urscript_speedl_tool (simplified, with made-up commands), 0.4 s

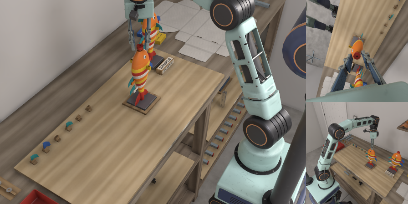R -49 815 1132, 0 100 0, -100 0 -10, 36. Base. Camera 1121, 0 70 71, 100 0 0

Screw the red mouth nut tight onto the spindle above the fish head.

speedl(in_tool([0.001, 0.000, 0.001, 0.00, 0.00, -0.01]), a=5)
rq_move(220)
set_base([0.000, 0.000, 0.000])
